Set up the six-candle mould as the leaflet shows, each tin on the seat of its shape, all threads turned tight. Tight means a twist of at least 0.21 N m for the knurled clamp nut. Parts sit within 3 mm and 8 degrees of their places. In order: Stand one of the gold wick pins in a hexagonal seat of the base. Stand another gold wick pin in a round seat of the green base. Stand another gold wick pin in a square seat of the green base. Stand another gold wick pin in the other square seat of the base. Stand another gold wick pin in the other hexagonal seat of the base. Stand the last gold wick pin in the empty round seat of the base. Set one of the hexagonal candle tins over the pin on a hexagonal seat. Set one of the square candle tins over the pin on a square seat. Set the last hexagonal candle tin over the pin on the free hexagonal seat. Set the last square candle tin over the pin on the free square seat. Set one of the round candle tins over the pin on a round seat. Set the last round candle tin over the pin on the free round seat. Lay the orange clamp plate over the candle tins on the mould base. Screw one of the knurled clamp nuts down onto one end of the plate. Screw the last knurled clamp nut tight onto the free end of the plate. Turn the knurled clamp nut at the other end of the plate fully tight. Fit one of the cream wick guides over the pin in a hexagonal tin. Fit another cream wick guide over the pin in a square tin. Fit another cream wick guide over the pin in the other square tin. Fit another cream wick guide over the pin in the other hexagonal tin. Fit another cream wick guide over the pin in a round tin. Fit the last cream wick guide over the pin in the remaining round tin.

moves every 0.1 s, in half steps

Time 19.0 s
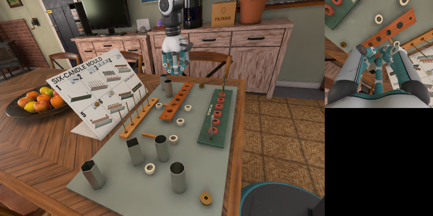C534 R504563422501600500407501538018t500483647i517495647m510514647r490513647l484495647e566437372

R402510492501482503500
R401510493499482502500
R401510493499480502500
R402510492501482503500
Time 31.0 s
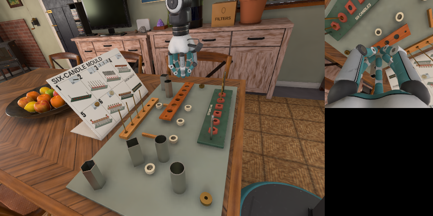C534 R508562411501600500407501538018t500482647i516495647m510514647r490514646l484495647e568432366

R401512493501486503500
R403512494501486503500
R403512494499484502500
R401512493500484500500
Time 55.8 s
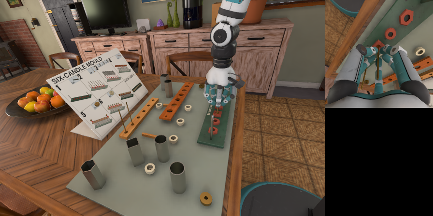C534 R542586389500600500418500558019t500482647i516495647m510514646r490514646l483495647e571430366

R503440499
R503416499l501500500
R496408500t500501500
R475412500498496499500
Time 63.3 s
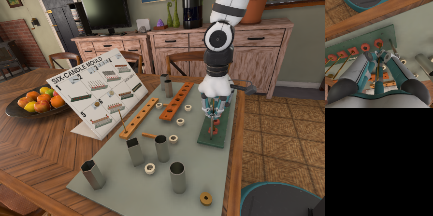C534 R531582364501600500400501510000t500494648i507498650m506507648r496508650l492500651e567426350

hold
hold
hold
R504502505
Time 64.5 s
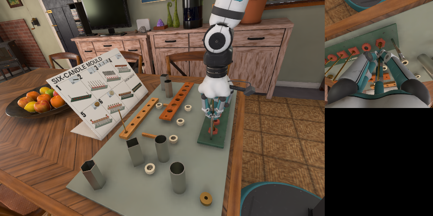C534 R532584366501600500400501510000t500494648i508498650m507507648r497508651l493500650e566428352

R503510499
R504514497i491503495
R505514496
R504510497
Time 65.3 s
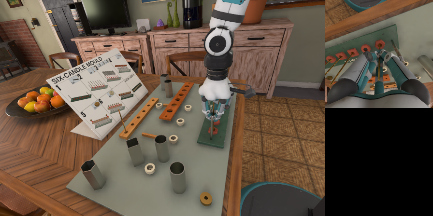C534 R532584365500600500400500510000t500494648i508498650m507507648r496508650l493500650e565428352

R503478499
hold
hold
hold
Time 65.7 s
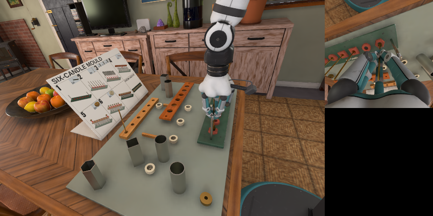C534 R532582365501600500400501510000t500494648i508498650m507507648r496508650l493500650e567427351

hold
hold
hold
R501504503
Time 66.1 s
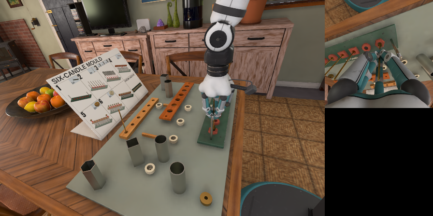C534 R532582365501600500400501510000t500494648i508498650m507507648r496508650l493500650e567427351

R500506504
R500506504
R501506503
R502508501
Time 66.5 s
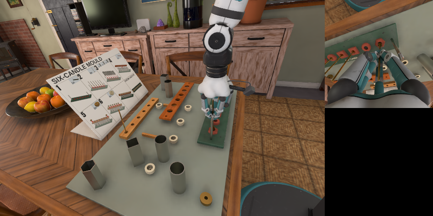C534 R531584366501600500400501510000t500494648i508498650m507507648r496508650l493500650e566427352

R503512499
R503514499
R504514497
R504510497
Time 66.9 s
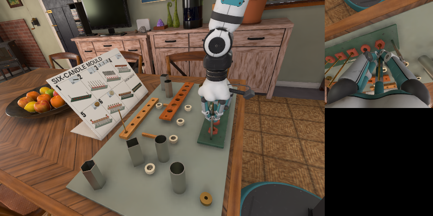C534 R532586365501600500400501510000t500494648i508498650m507507648r497508650l494500650e564429352

hold
hold
R502502501t500503499i495502498m497498499r503495498l505500498
R502500501t500499500i499500500m499500500r500499500l499500500
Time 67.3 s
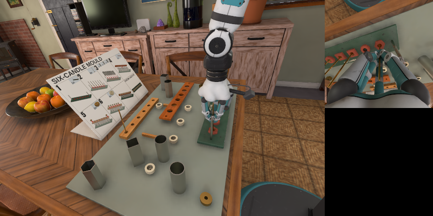C534 R532586365501600500400501510001t500494648i508498650m507508649r496508650l493500650e564429352

Ri501500498m500501500r499501498
Ri501499498l498499500
Rt500499500i501499498m501501499r499501498l495498500
Ri501499498r499501499l493497500
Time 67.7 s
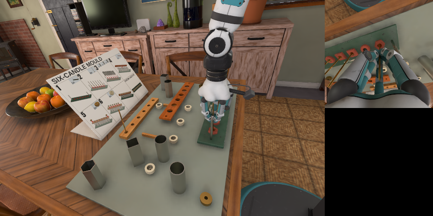C534 R532586365501600500400501510005t500491648i511497649m508509649r495510648l491500651e564429352

Rt500496499i503498499m503504499r497504500l494497497
Rt500492499i505498499m503505499r496504499l491496498
Rt500492499i506498499m503506499r495504499l494496498
Rt500494499i504499499m501503499r497502499l496497499
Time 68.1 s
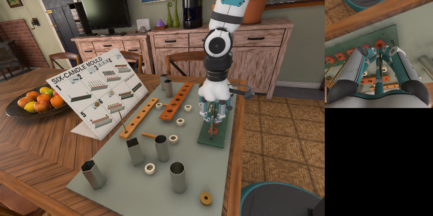C534 R532586365501600500400501510017t500484647i515495647m511514647r491514647l484496648e564429352

Rt500498499i502499499r498501499l499498499
R502494501
R502466501m499499500
R503434499
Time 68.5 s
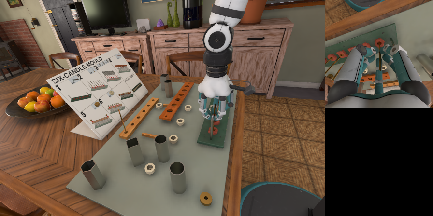C534 R531581365500600500400500510018t500483646i516495646m510514647r490514646l484495647e567427351

R503410499
R492402502
R465414506500504500500
R434436507500508500500
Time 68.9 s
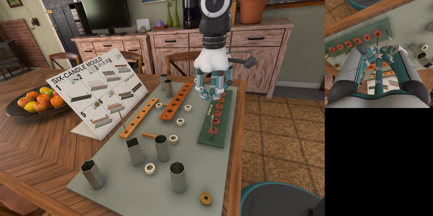C534 R526561366500600500401500512018t500483646i517495646m510513647r490514646l484494647e582418345

R410470510500510500500
R397496512500510500500
R393510512500510500500
R396512511500512500500
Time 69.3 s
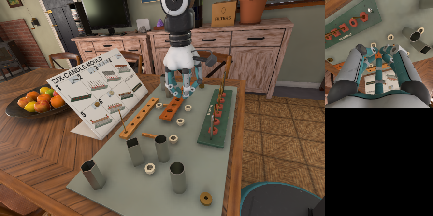C534 R503560368501600500402501520018t500483646i517495646m510513647r490514646l484494647e572423346

R397512512499512502500
R397510512499512502500
R396510511499512502500
R396510511501510503500
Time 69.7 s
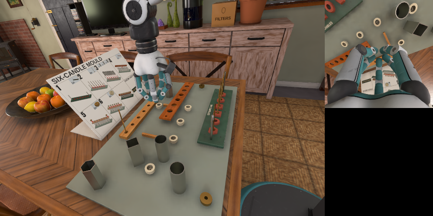C534 R480562370501600500404501528018t500483646i517495646m510513647r490514646l484494647e557434349

R397510509501510503500
R397510509501512503500
R397512512499512502500
R402512512499510502500
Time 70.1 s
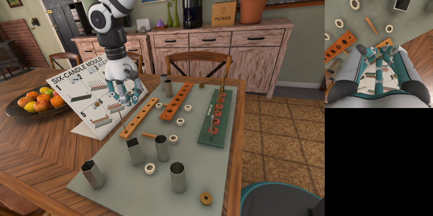C534 R457564373501600499407501536018t500483646i517495646m510513647r490514646l484494647e544449351

R420516509501508503500
R444518506501506503500
R473512503
hold
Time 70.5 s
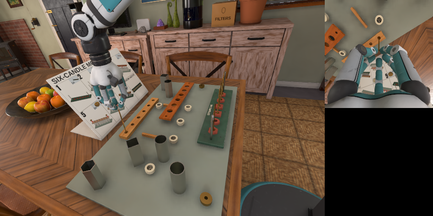C534 R447567373501600500408501540018t500483646i517495646m510513647r490514646l484494647e537463351

hold
hold
hold
R502524501
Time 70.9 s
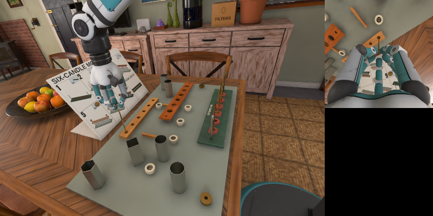C534 R447567373500600500408500540018t500483646i517495646m510513647r490514646l484494647e537463351

R502550501
R502570501
R502574501t500501500i499501500m499498500r500499500l502501500
R504568500m499499499l502501499
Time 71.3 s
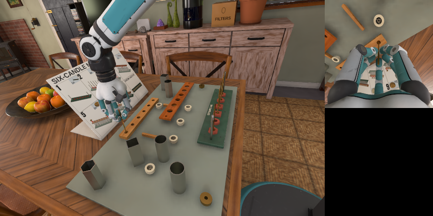C534 R447583374500600500408500540017t500483646i516495646m509513647r490514646l484495647e534471352

R502552501t500503499i495502498m497496498r502496498l505502498
R503530499t500501500i499500500m499499500r500499500l501500500
R504510500l501500500
Rt500502499i497501499m498498499r502498499l503501499
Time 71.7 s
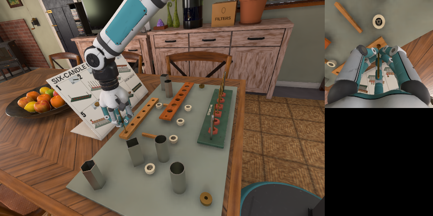C534 R447588374500600500408500540014t500485646i514495646m508511646r491512646l486495646e533475352

Rt500501500i500500501m500499500r500500501l500500501
R502500501t500504501i497501501m498497501r502497501l503501501
Rt500503501i497501501m498497501l503501501
Rt500504500i495501500m497496500r503496500l505502500
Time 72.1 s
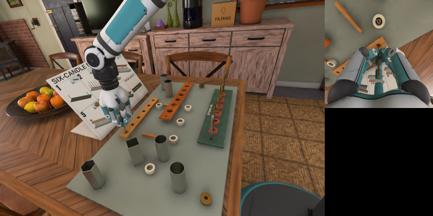C534 R446588374500600500408500540008t500488647i512496647m507509647r492511647l489496647e533475353

Rt500506499i494502499m496494501r504495499l506502499
Ri493502500m495494501r504495499l508502501
Rt500506499i492503501m496494500r505493501l508502501
Rt500504498i491503499m495493497r506492499l508502498
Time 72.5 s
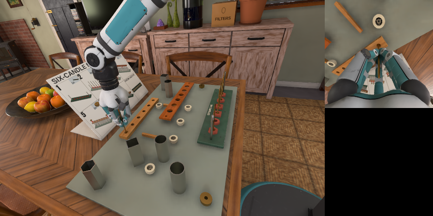C534 R446588374500600500408500540006t500489649i510496651m506508651r493510651l490497652e533475353

Rt500507496i490503493m493490495r506492494l511503494
Rt500507496r506492492l511504495
Rm492491495
Rr503495496
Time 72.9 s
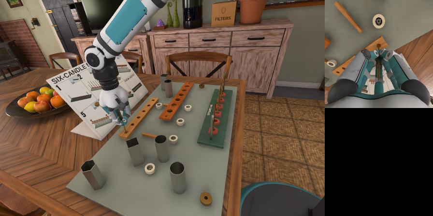C534 R446588374500600500408500540000t500492647i507497647m505505651r495507647l492497651e533475353

Ri495503497l510504495
hold
Ri494503496
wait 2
R506466501
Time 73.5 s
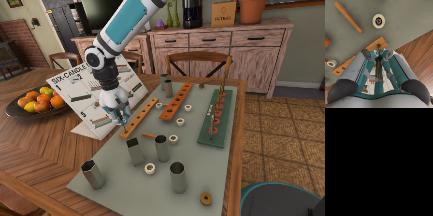C534 R447587374500600500408500540000t500492647i507497647m505505651r495507647l492497651e533475353

R513434501
R540422502m493491495l511505494
R570434502
R592458503
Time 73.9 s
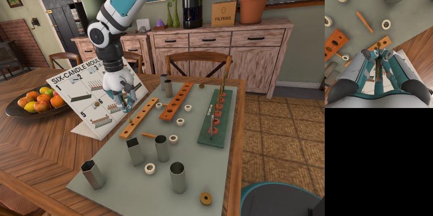C534 R457572374499600500408499539000t500492647i507497647m504505650r495507647l492497651e539458352

R605484503
R612498504
R612500504
R610500503
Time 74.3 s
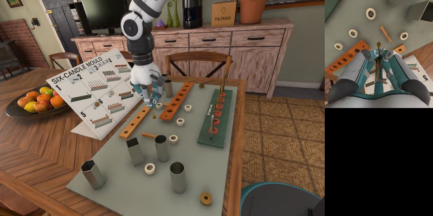C534 R477571375499600500408499540000t500492647i507497647m504505650r495507647l492497651e551441352

R610500503
R610500503
R612500504
R612502504
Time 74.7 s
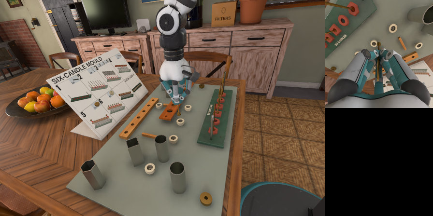C534 R504571376499600500408499539000t500492647i507497647m504505650r495507647l492497651e562431352

R610502503
R610500503
R607504504
R598518504
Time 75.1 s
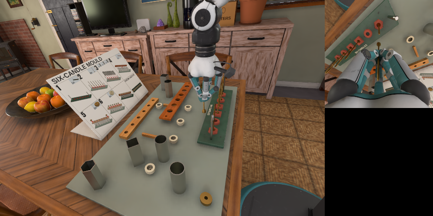C534 R527572376499600500408499540000t500492647i507497647m504505650r495507647l492497651e574423353

R583536502
R554550502
R527554501
R509534500
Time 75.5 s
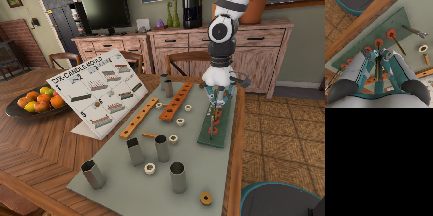C534 R537582377500600499408500539000t500492647i507497647m504505650r495507647l492497651e572426357

R503512499
hold
hold
hold
hold
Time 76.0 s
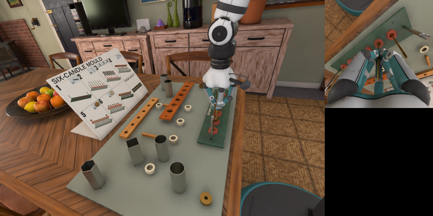C534 R537582377500600500408500540000t500492647i507497647m504505650r495507647l492497651e571426357

hold
R502502505
R499502511
R498502508
hold
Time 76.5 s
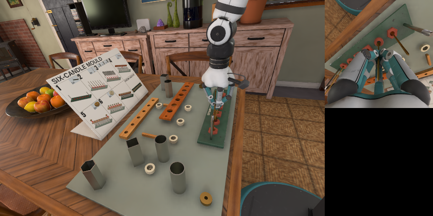C534 R536582378500600500408500540000t500492647i507497647m504505650r495507647l492497651e571427358

R502504501
hold
R502504501
R502506501
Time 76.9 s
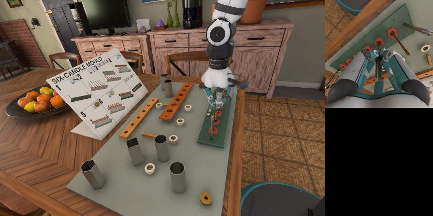C534 R536583378500600500408500540000t500492647i507497647m504505650r495507647l492497651e570427358

R502508501
R502512501
R503514499
R504514497
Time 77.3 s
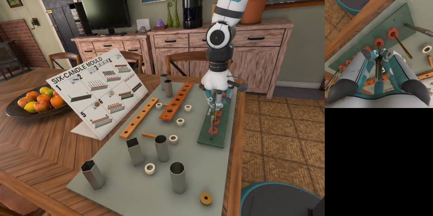C534 R536585378500600500408500540000t500492647i507497647m504505650r495507647l492497651e569429359

R504510497
hold
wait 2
Rt500503499i497501499m497496498r501498499l506502498
R503498499t500501500i500499500m500501500r500499500l501500500
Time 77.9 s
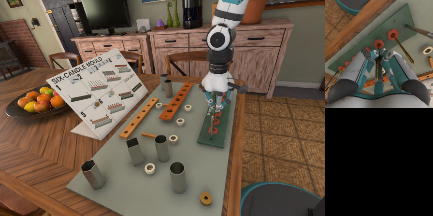C534 R536586378500600500408500540000t500491647i507497647m504505650r495507648l492497651e568429360

Rt500499500i501500500r500501500l499500499
Rm501501499r500501500l497499499
R502502501t500499499i500500499m502502498r499501499l497499498
Ri500500499m503503498r500501499l498500497
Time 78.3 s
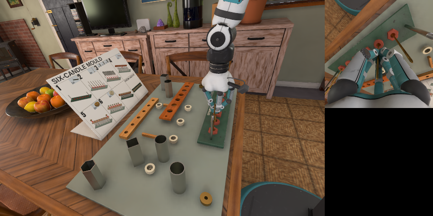C534 R536586378500600500408500540004t500489648i511496648m505506651r494508648l489496650e568429360

Rt500497499i503499499m504505498r498504499l496499498
Rt500494499i505499498m507509498r497505499l493498498
Rm504506498l494499499
Rt500497500m502503499l497499499
